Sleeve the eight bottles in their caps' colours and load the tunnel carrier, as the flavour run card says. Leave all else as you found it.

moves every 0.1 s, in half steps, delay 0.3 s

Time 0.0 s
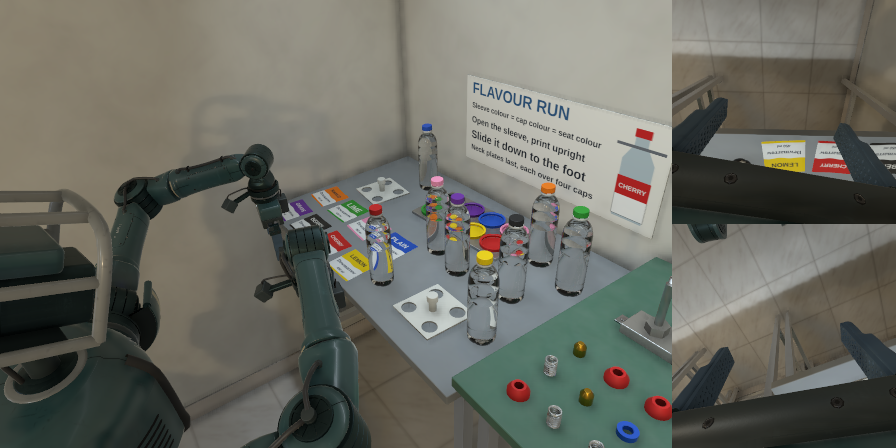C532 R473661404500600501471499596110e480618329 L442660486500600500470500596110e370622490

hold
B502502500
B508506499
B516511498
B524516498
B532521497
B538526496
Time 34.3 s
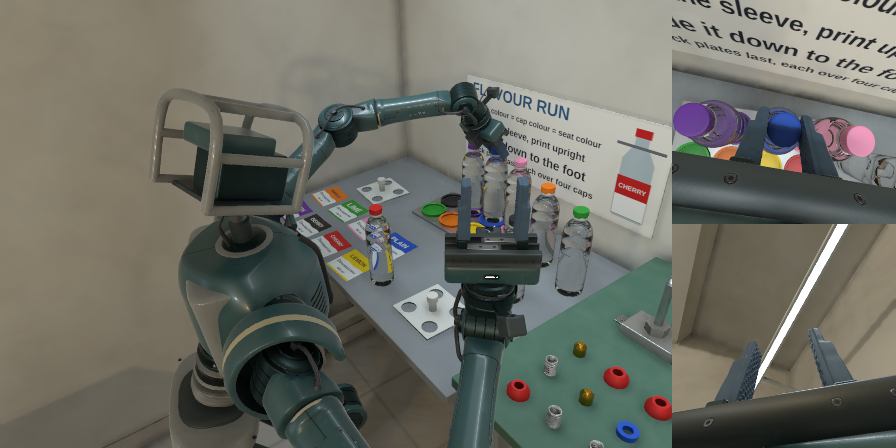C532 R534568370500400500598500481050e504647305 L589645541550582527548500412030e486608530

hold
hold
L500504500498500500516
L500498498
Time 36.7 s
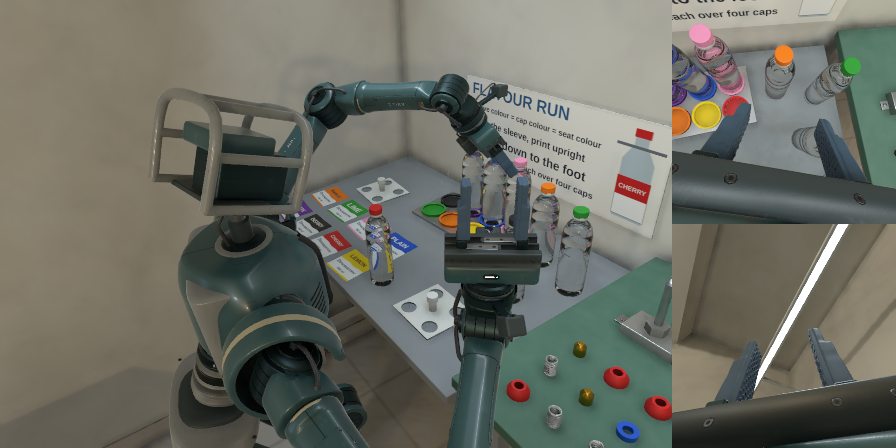C532 R534568370500400500598500481050e504647305 L574627480557582507511500401066e483591519

L491536459498510500500
L495524475498506500500
L497512488500504500500
hold
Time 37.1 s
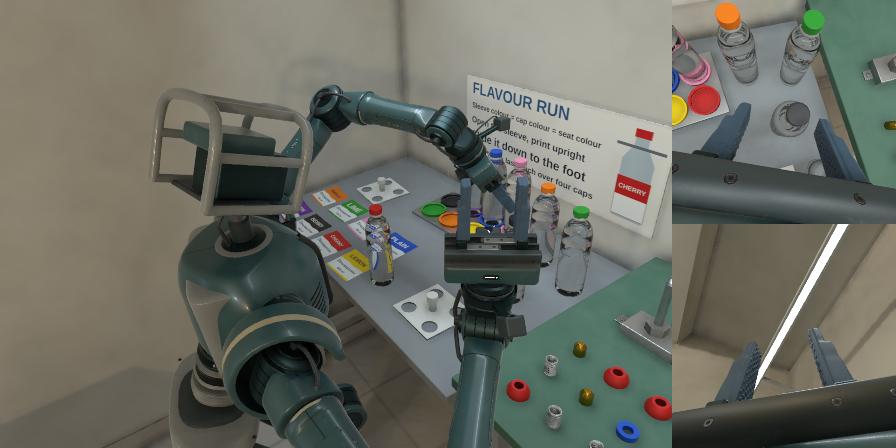C532 R534568370500400500598500481050e504647305 L571637465558582500500500400066e486593517

hold
hold
hold
L504504499
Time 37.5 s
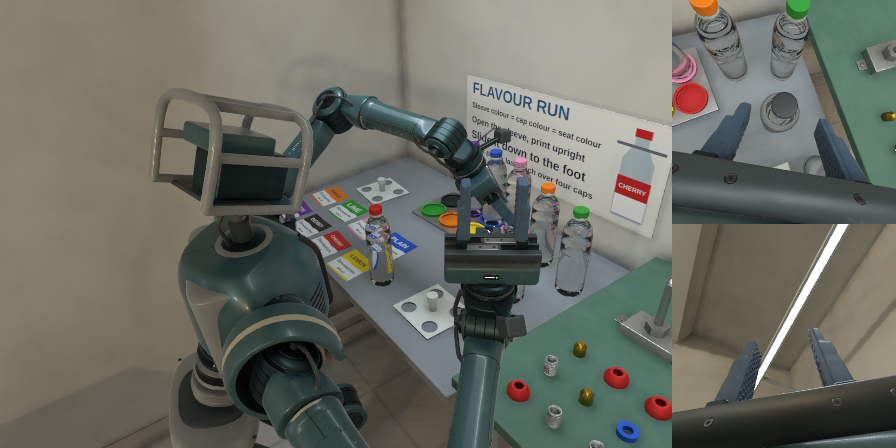C532 R534568370500400500598500481050e504647305 L571640463558582499498500400066e487593517

L510510500500500500480
L516520501
L520526500
L524528499
L522528499
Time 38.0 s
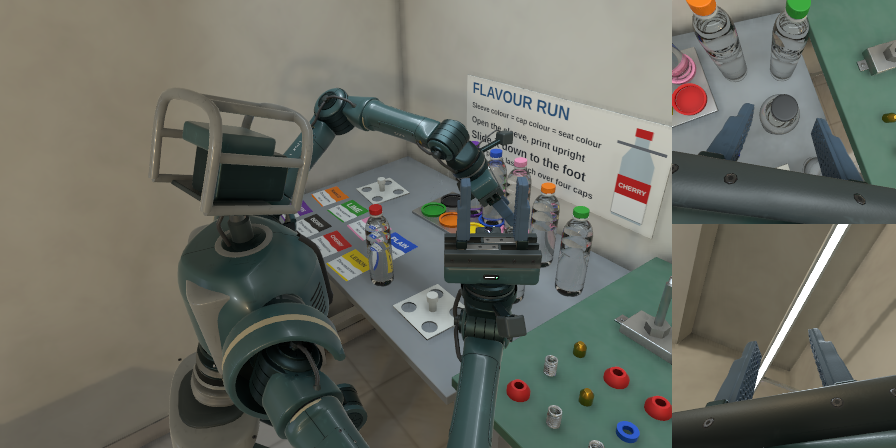C532 R534568370500400500598500481050e504647305 L573642463557582499498500400051e488595516

L516522501
L510514500
L506506499
Le499494494
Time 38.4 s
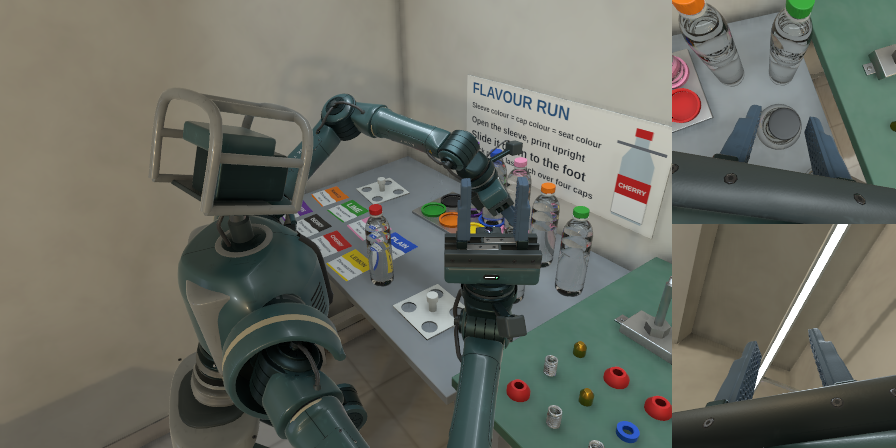C532 R534568370500400500598500481050e504647305 L577648463557582499498500400046e492598515

hold
L500498500500500500460
L500500500500500500460
L500500500500500500460
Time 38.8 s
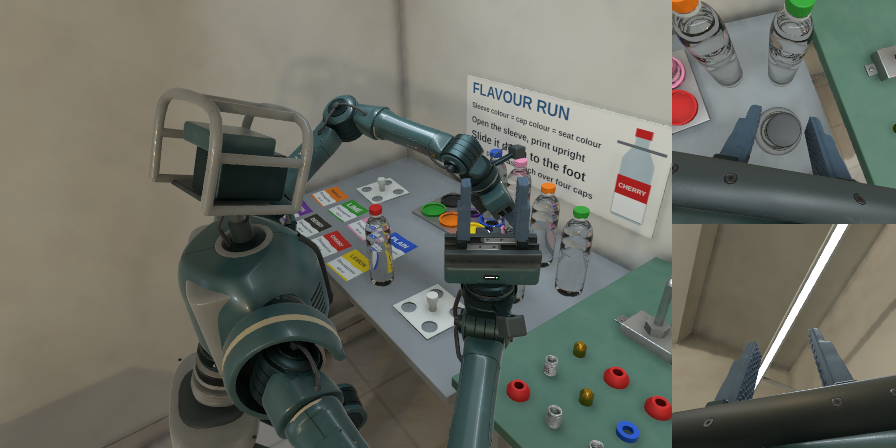C532 R534568370500400500598500481050e504647305 L578649463558582499498500400046e492597514

L500500500500500500466
hold
hold
hold
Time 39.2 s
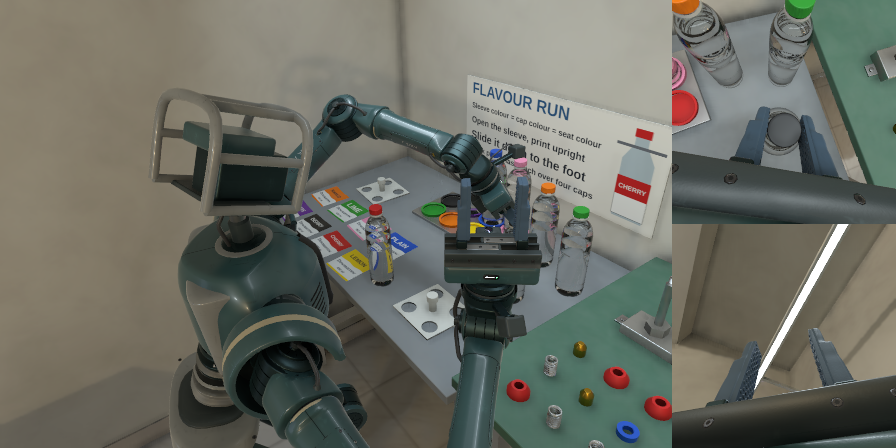C532 R534568370500400500598500481050e504647305 L578649463558582499498500400030e492597514

L500494500
L500488500
L499478504
L496468511500500500500
L491464526
L487468544
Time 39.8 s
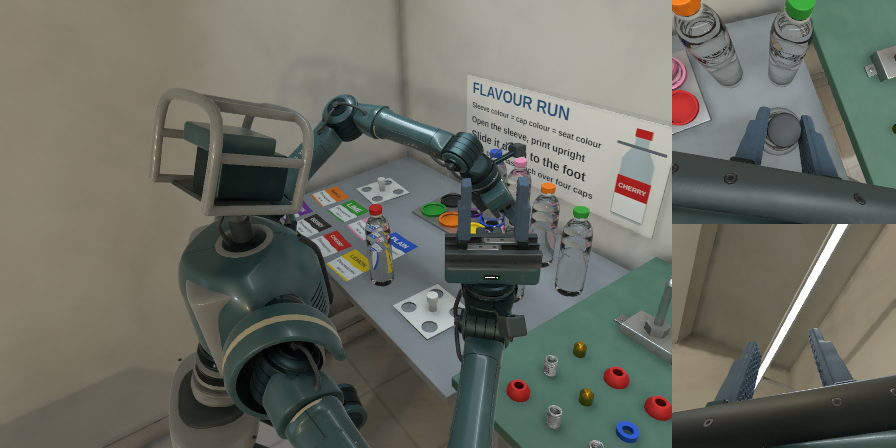C532 R534568370500400500598500481050e504647305 L578647463557582499498500400030e491597514

L481476563
L478484578
L476492589
L475496593
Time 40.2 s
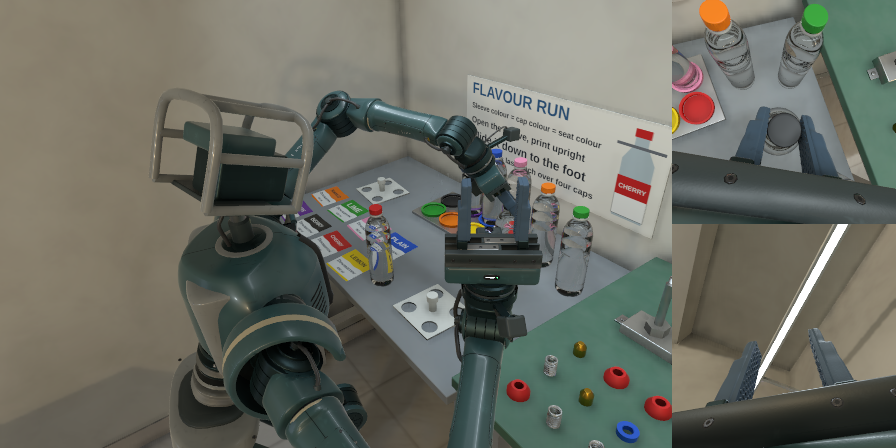C532 R534568370500400500598500481050e504647305 L575641472557582499498500400030e486596521

L473498594e449514558
L473496594e448516554
L474496596e447522550
L474498596e448526546
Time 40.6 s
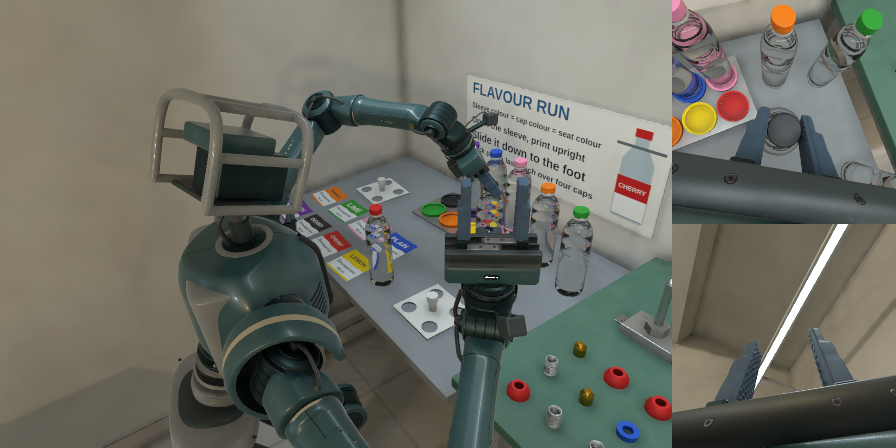C532 R534568370500400500598500481050e504647305 L570640492557582499498500400030e476599534

L474498596e450526542
L473496594e453524537
L473496594e454526532
L474496596e457528530
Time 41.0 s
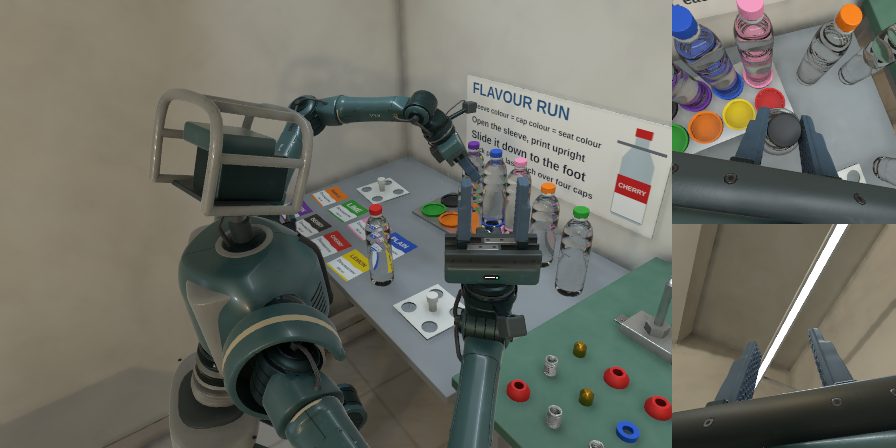C532 R534568370500400500598500481050e504647305 L564640514557582499498500400030e465605544

L474498596e460526525
L473496594e461522521
L475496591498500500500
L474496589
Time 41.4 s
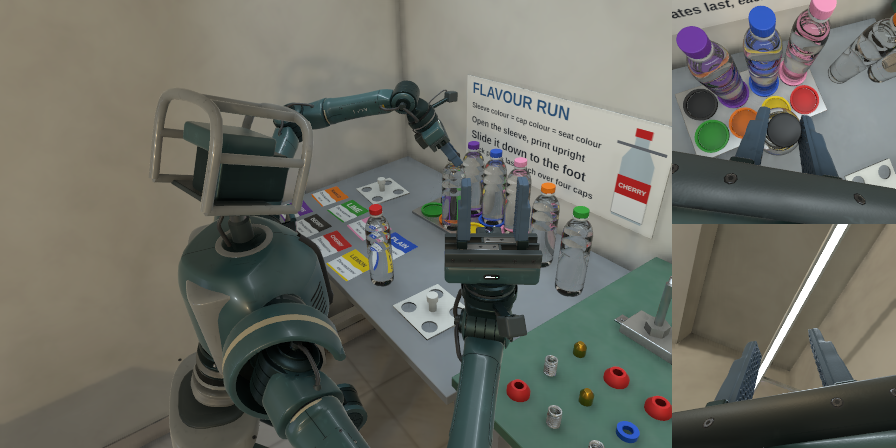C532 R534568370500400500598500481050e504647305 L558640535557582499498500400030e455611551

L478498578
L483496563
L487496544
L492498528
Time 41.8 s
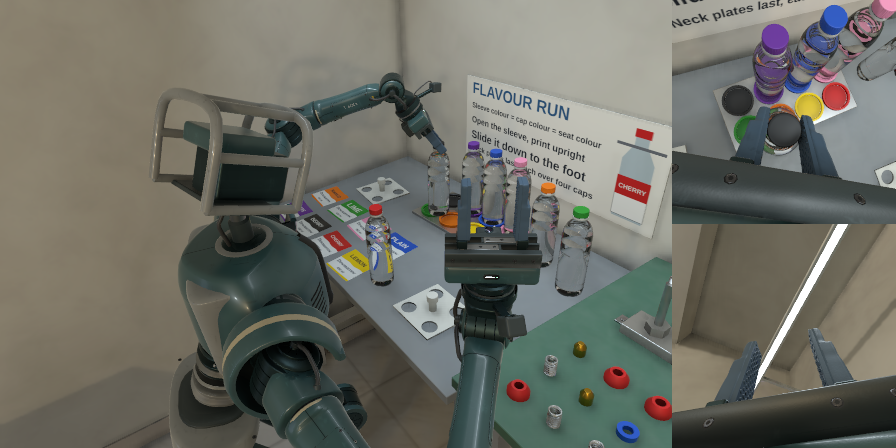C532 R534568370500400500598500481050e504647305 L552640554557582499498500400030e449615554

L497498513
hold
hold
hold
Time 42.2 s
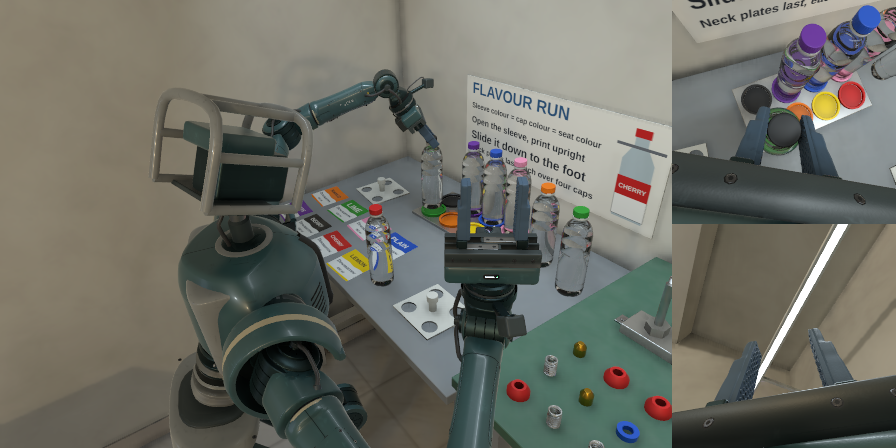C532 R534568370500400500598500481050e504647305 L550640561557582499498500400030e448617555

hold
hold
L500496498
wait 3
L505496503
L514496509
L528498516
L538496523
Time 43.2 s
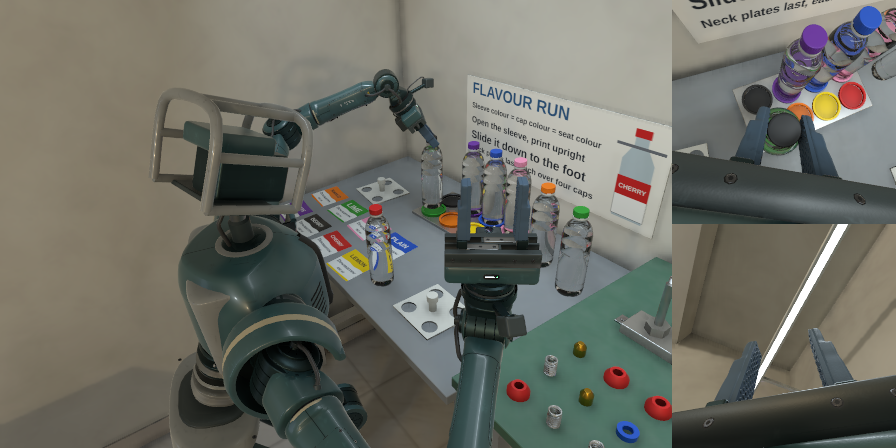C532 R534568370500400500598500481050e504647305 L550640561557582499498500400030e448617554

L542496526502500498500
L545496527
L543498528e555488478
L540498524e552490475
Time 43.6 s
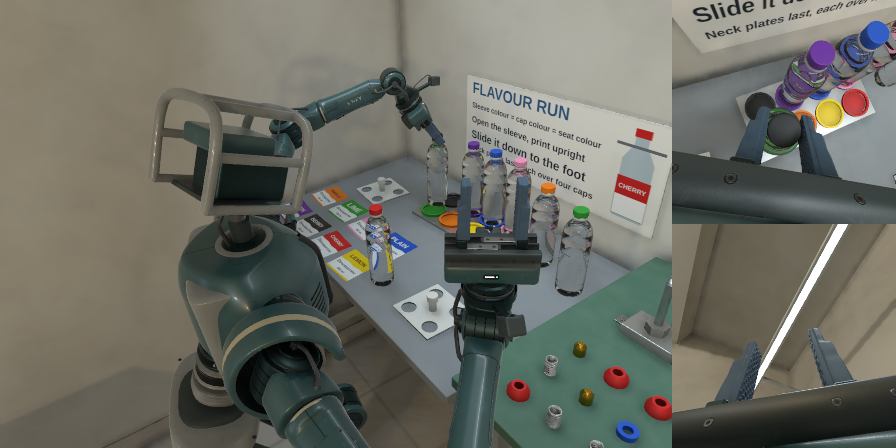C532 R534568370500400500598500481050e504647305 L557640565557582499498500400030e456615552

L529504518
L515512511
L506516507
L500518502
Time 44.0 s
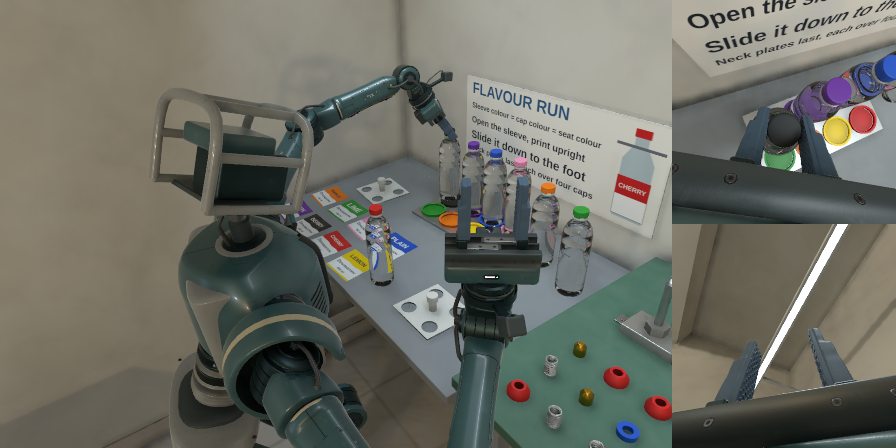C532 R534568370500400500598500481050e504647305 L566641571557582499498500400030e467614547

L500516498
L498514500
L498510500
L500506498
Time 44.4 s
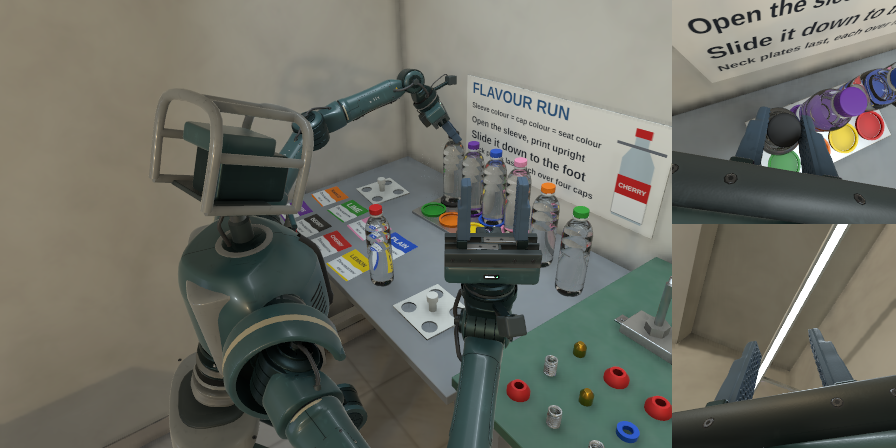C532 R534568370500400500598500481050e504647305 L568645573558582499498500400030e467616548

hold
hold
L500506500
hold
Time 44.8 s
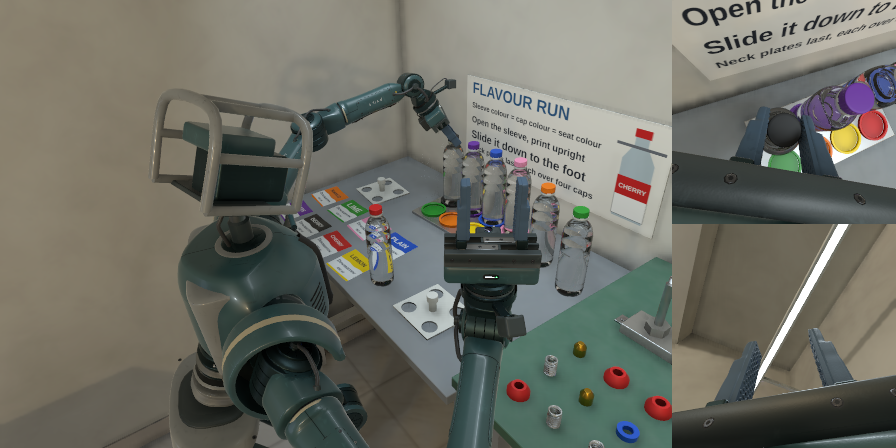C532 R534568370500400500598500481050e504647305 L568646573558582500498501400030e467616548

L502508500498500500516
L502504498
L500496498
L496484499
L494480499
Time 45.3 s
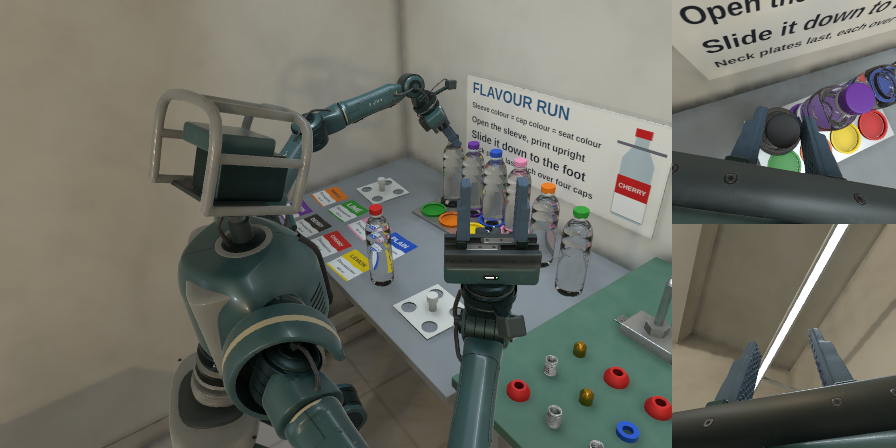C532 R534568370500400500598500481050e504647305 L568647572557582499498500400039e467617548

L493470497
L494460491500500500520
L499452476
L507452456
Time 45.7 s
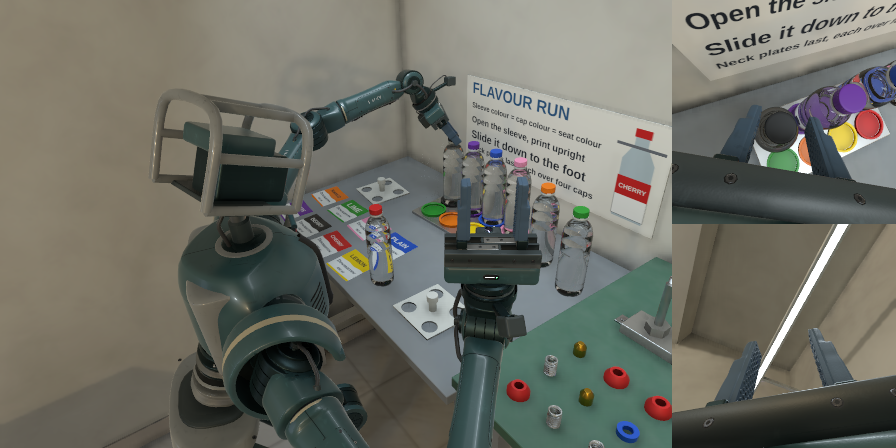C532 R534568370500400500598500481050e504647305 L567643572558582499498500400046e467615548

L521458434
L531468418
L537476406
L538484402e531472471
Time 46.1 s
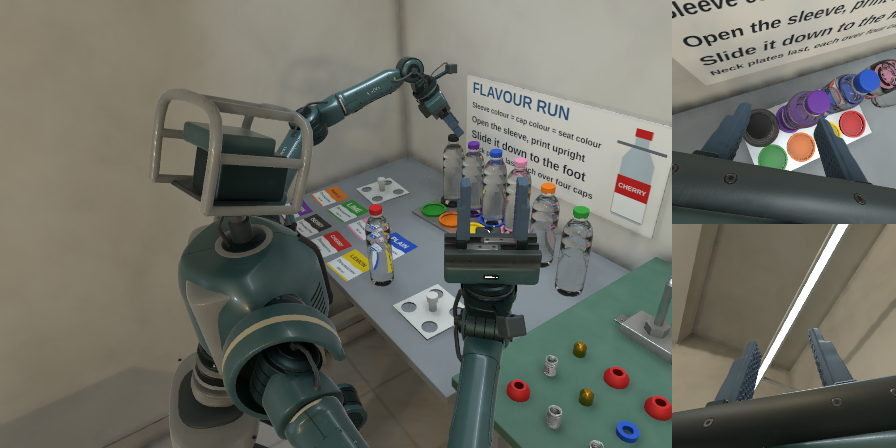C532 R534568370500400500598500481050e504647305 L568633565558582499498500400066e467612546

L540490401e530472467
L540496399
L540504399
L540510399
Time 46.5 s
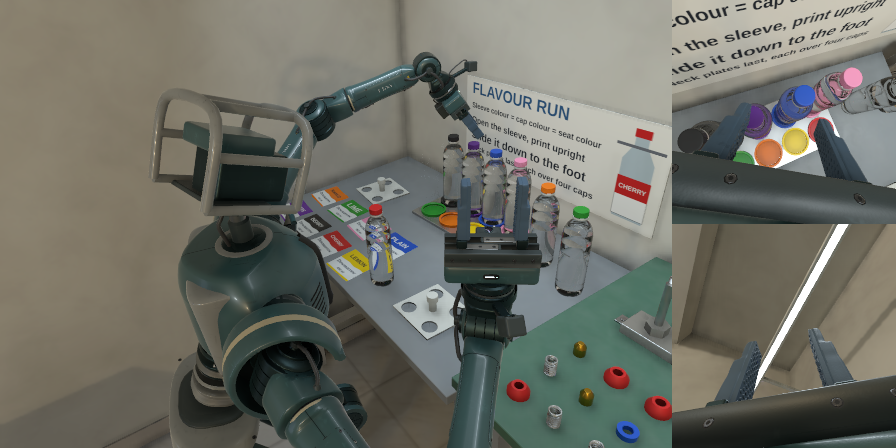C532 R534568370500400500598500481050e504647305 L577628542558582499498500400066e474605539

L539514404
L538520402502500500500
L540526401
L539532406
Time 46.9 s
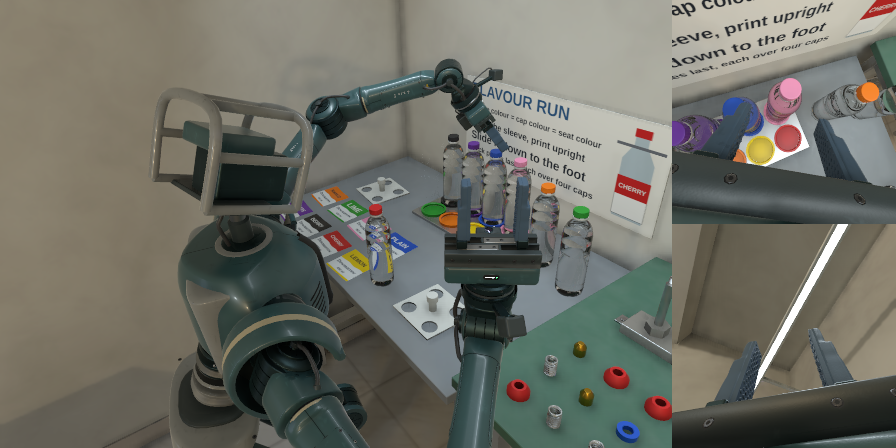C532 R534568370500400500598500481050e504646305 L586630520558582499498500400066e482602531

L533532417
L526528433
L520520451
L514514468
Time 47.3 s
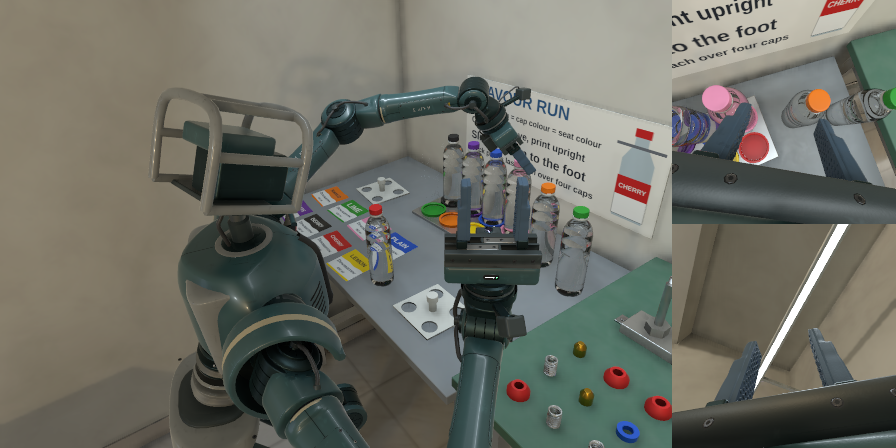C532 R534568370500400500598500481050e504646305 L594636501558582499498501400066e490602522

L505506487
hold
hold
hold
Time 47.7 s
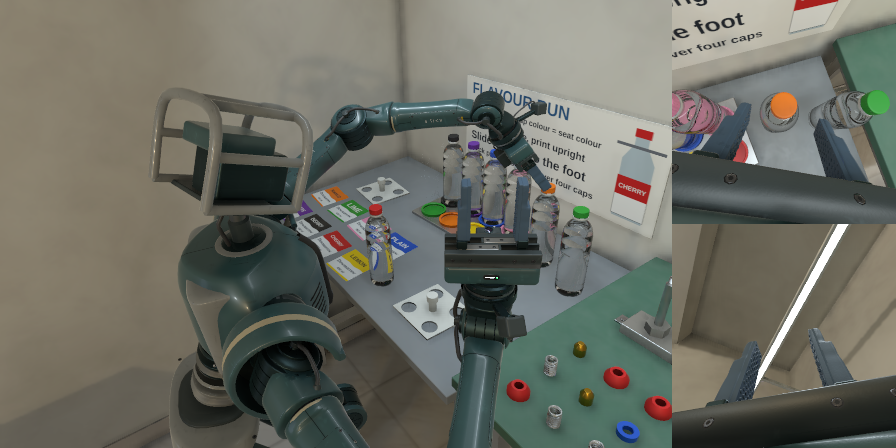C532 R534568370500400500598500481050e504646305 L598640492558582499498500400066e496604515

hold
hold
L500500502
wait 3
L504506501
L508512500500500500480
L515520501
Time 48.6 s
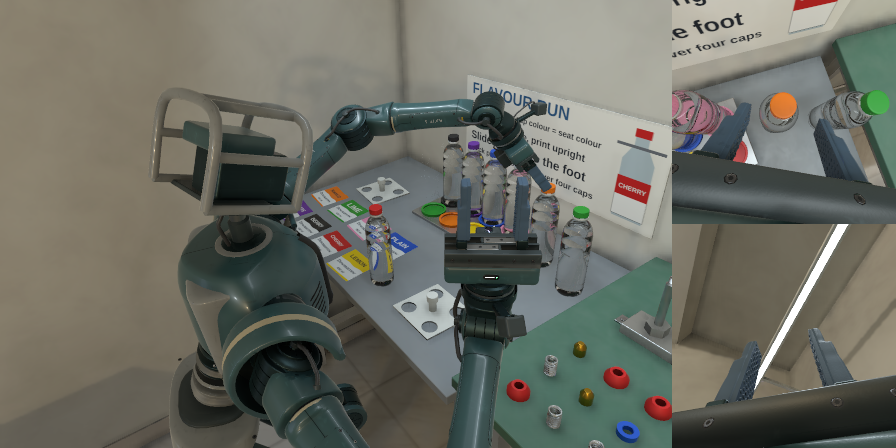C532 R534568370500400500598500481050e504646305 L598640492558582499498500400066e495604515

L520526500
L522528499
L522526499498500500500
L516520501
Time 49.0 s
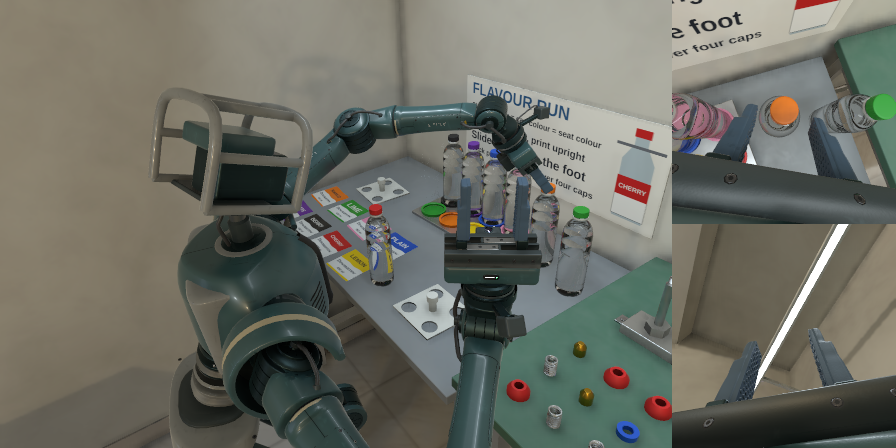C532 R534568370500400500598500481050e504646305 L601644492558582499498500400046e498607514

L510514500
L504506501
hold
hold
